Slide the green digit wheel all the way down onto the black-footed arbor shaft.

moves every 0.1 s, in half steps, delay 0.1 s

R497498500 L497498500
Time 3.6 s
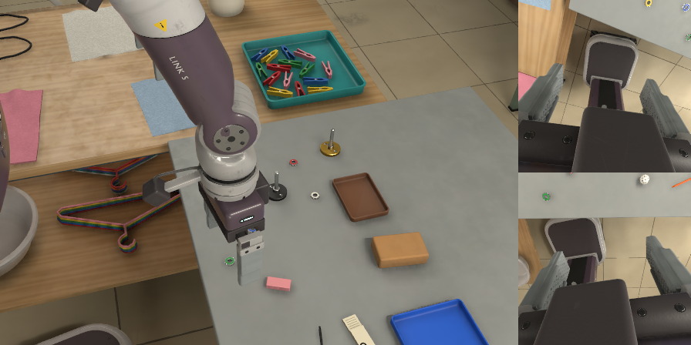C546 R491654367500600500544500410094e457536361 L453640456499600500544500410094e418523448

R497502500 L497504500
R497514500e500518500 L497516500e500518500
R500530500e500534500 L497530500e499534499
R500542500e501544501 L499540499e500542500
R497552500e507550501 L500550500e507548501
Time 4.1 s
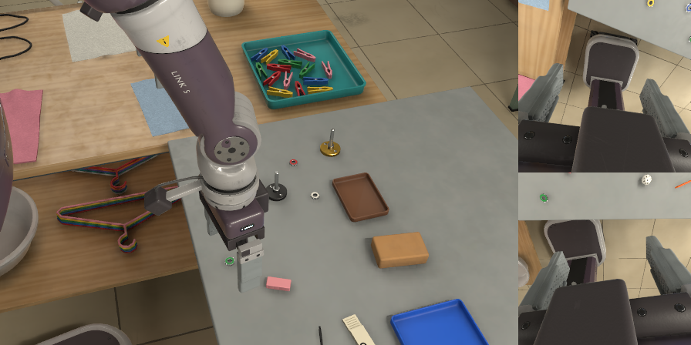C546 R491660367500600500544500410094e457543361 L453647456499600500544500410094e418529448

R497550500e504548501 L499550501e507548501
R497538500e500540500 L497540500e500542500
R497534500e497538500 L497536500e497540500
R497540500e500544500 L497542500e500544500
R497542500e501546501 L497542500e501544501
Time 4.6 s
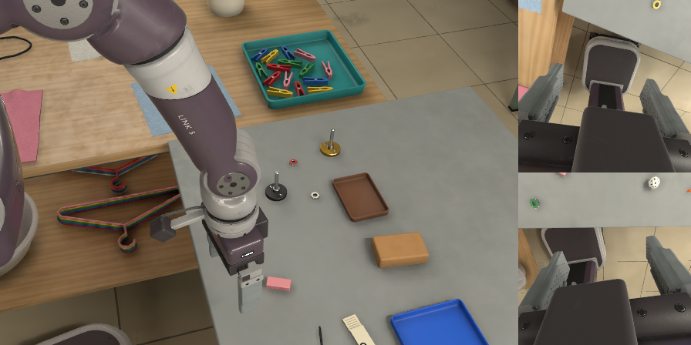C546 R491673367500600500544500410094e458555361 L453660456499600500544500410094e419542448

R497536500e497540500 L497536500e497538500
R500522500e493528499 L497522500e493530499
R497508500
hold
hold
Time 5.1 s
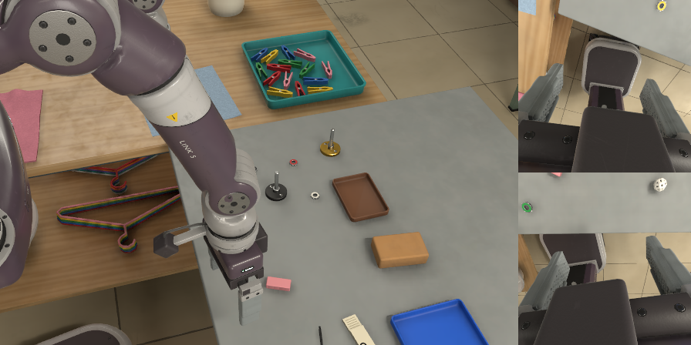C546 R491679367500600500544500410094e457561361 L453665456499600500544500410094e417548448

L500502500
hold
R497500506500500500490
R495506526
R493516548500500500482
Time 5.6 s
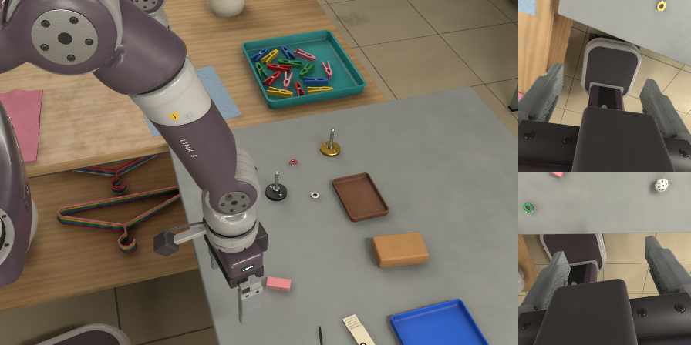C546 R491679369500600500544500410084e457562362 L453665456499600500544500410094e418548448

R490524568
R490530577500500500490
R489536578
R489540578501500499490
R490546574
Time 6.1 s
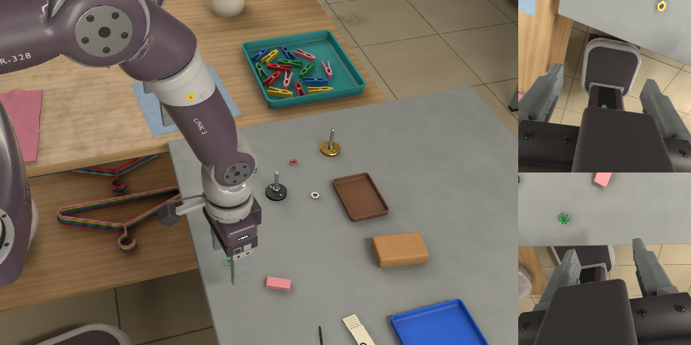C546 R488689390500600499544499410054e459570376 L453665456499600500544500410094e418548448

R490550565503498500490
R493552551
R496548533
R496538516
R496526504
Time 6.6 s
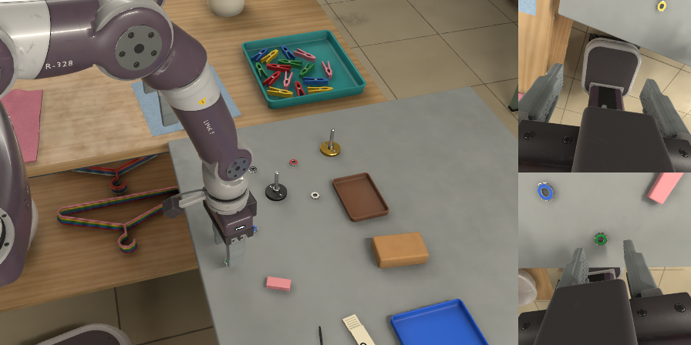C546 R487702402500600499544500410044e462582386 L453665456499600500544500410094e418548448

R496512502
hold
hold
hold
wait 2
R499496499
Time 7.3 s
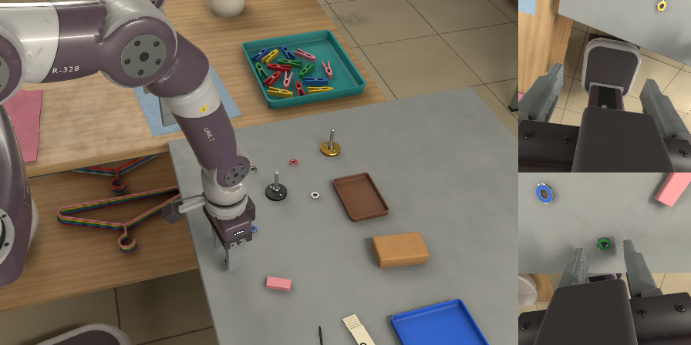C546 R487704402500600500544500410044e462584386 L453665456499600500544500410094e418548448

hold
hold
R499512501500500500497
R500524503500500500494
R501522501
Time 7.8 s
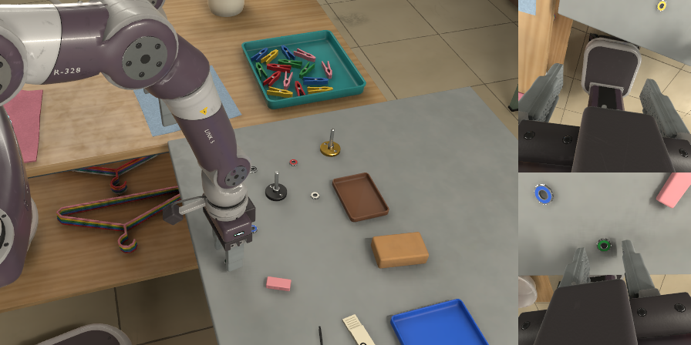C546 R487707402500600500544500410038e463586387 L453665456499600500544500410094e418548448

R500516500500500500496
R497510500
R497504500
R500500500
hold
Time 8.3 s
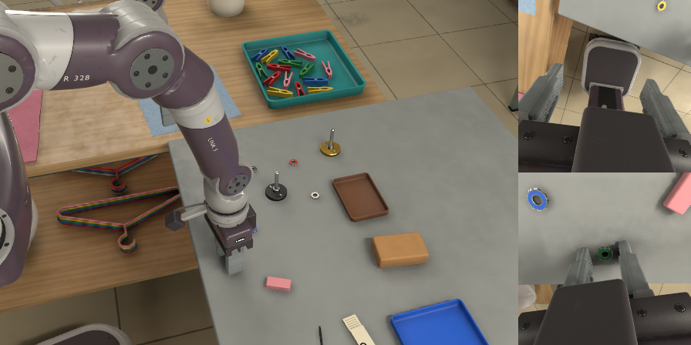C546 R487710402499600500544500410034e463589387 L453665456499600500544500410094e418548448

hold
hold
R497498500501500499474
hold
hold
hold
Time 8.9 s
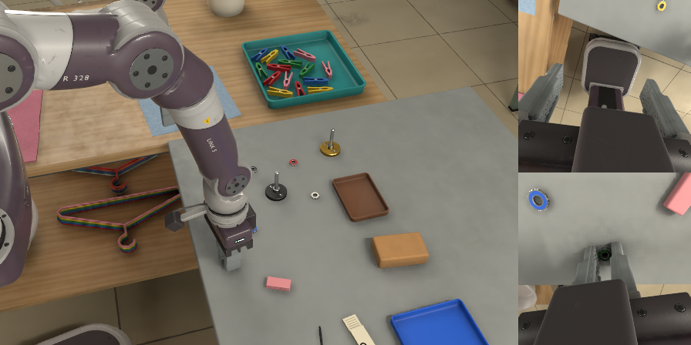C546 R487710402500600501544501410017e463588387 L453665456499600500544500410094e418548448

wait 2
R500480500
R503458506
R509436520
R519422538
R528426555 L497498500
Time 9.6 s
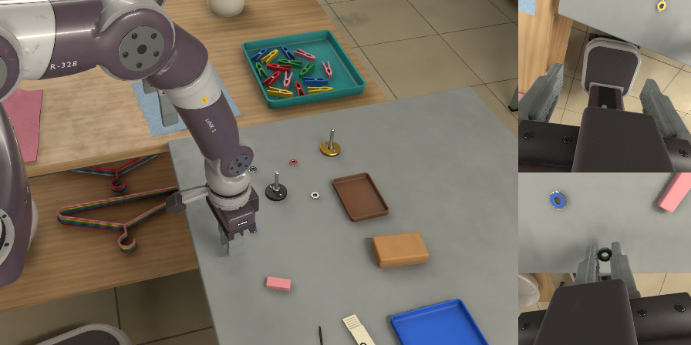C546 R489697407500600501544500410017e460579387 L453665456499600500544500410094e418548448

R534438569499500501500
R541452578
R543466583
R543478585
R544486587
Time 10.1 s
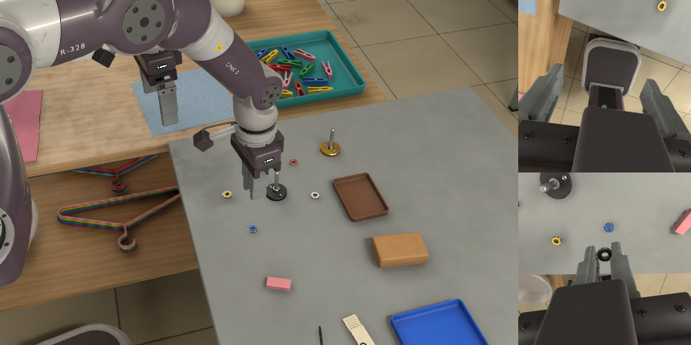C546 R500685429499600499544500410017e461581396 L453665456499600500544500410094e418548448

R538498576
R532506562
R524510545
R515508528e510528518 Le500502500
R506504514e509512511
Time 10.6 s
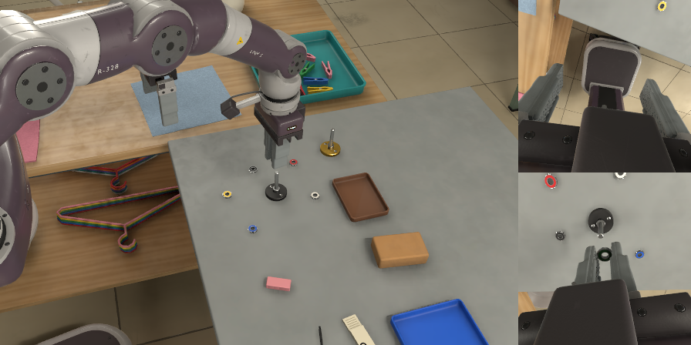C546 R508686444499600500544500410017e465593404 L453665456499600500544500410094e417548448

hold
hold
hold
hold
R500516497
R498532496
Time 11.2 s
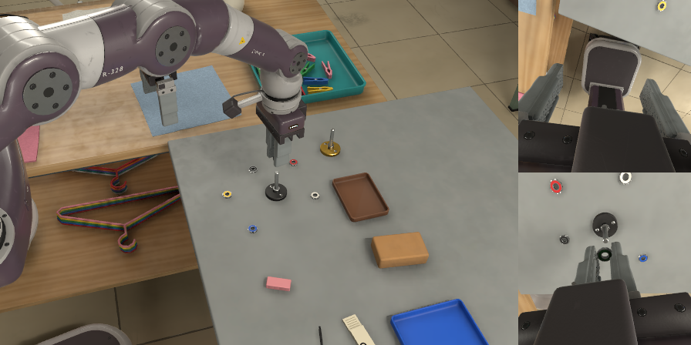C546 R509686445500600500544500410017e465595404 L453665456499600500544500410094e417548448

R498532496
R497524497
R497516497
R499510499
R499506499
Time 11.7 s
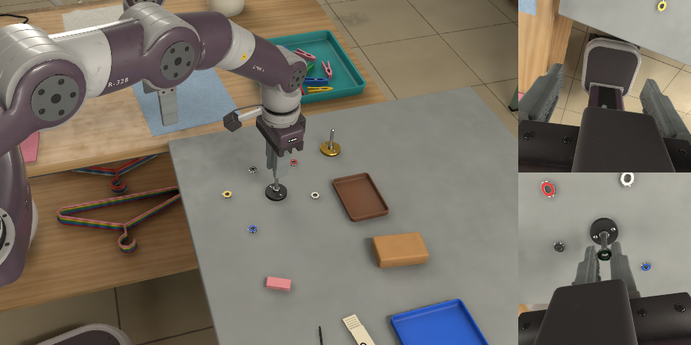C546 R509694444500600500544500410017e466599405 L453665456499600500544500410094e417548448

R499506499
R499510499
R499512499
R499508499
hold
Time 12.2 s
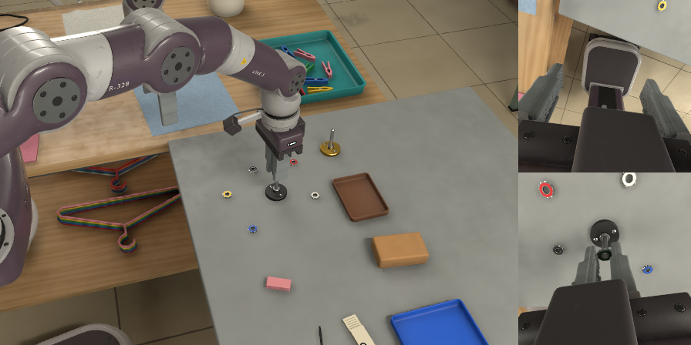C546 R508696444500600500544500410017e466601405 L453665456499600500544500410094e417548448

hold
hold
R499514499
R499530499
R499536499
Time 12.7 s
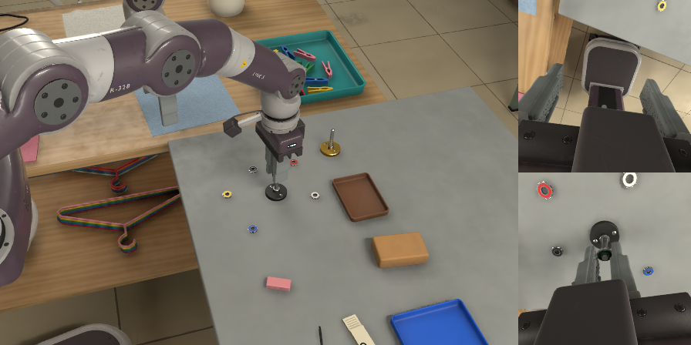C546 R508698444500600500544500410017e466604405 L453665456499600500544500410094e417548448

R499532499
R499520499
R499512499
R499508499
R499504499
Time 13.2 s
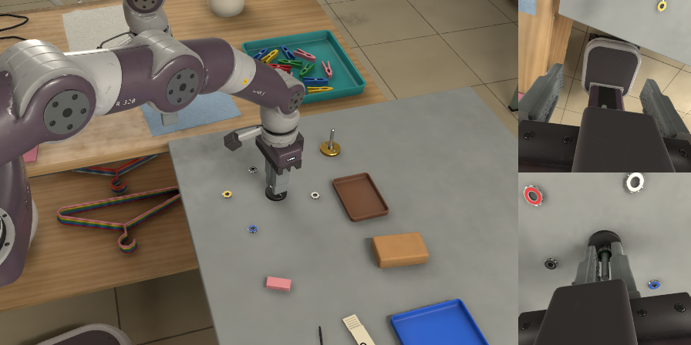C546 R508705445500600500544500410017e466610405 L453665456499600500544500410094e417548448

R499502499
hold
hold
R499502499500500500523
hold
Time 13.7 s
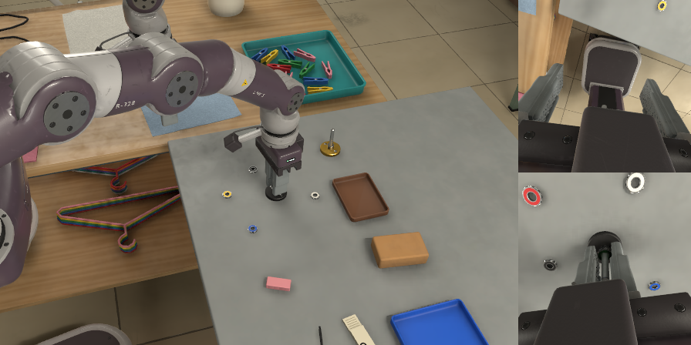C546 R509705445500600500544500410017e466610405 L453665456499600500544500410094e417548448

hold
hold
R499486499
R499466499
R499440499
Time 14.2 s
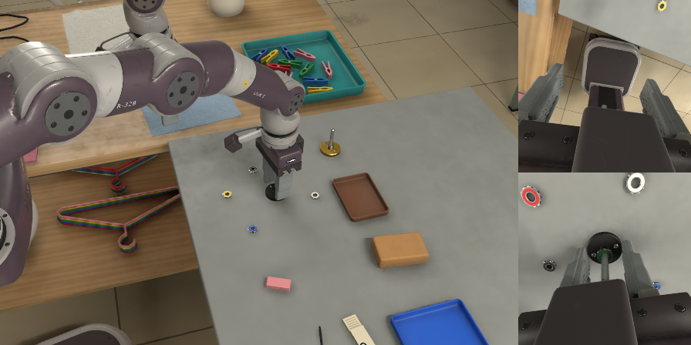C546 R509704445500600500544500410040e466607405 L453665456499600500544500410094e417548448

R497416497
R499414499
R499426499
R497452497
R499480499
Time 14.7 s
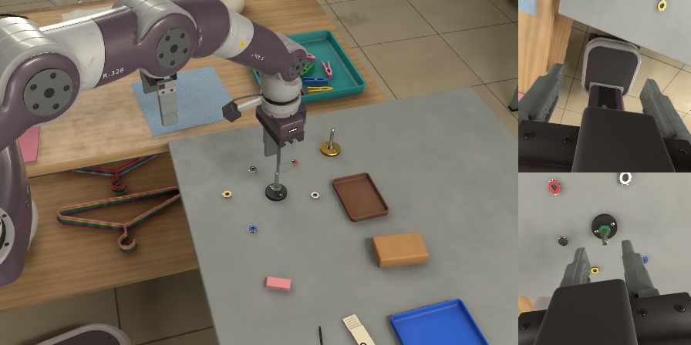C546 R509685445500600501544500410040e465591404 L453665456499600500544500410094e417548448

R499496499
hold
hold
hold
hold
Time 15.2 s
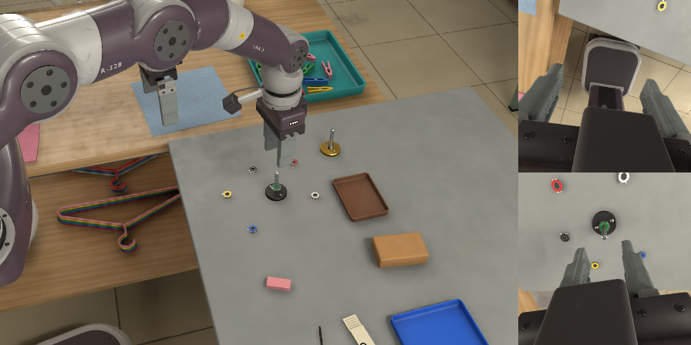C546 R509684444500600500544500410040e465591404 L453665456499600500544500410094e417548448

hold
hold
hold
hold
hold
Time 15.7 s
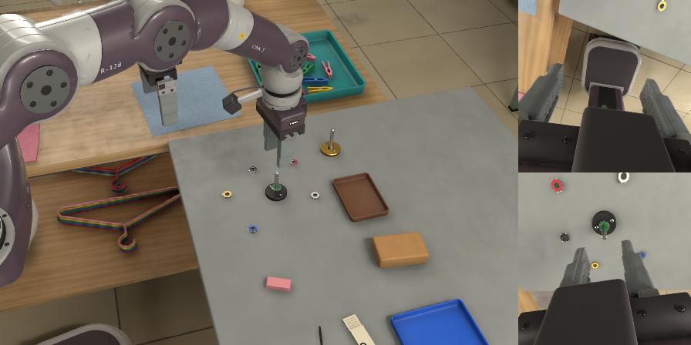C546 R509684444500600500544500410040e465591404 L453665456499600500544500410094e417548448

done
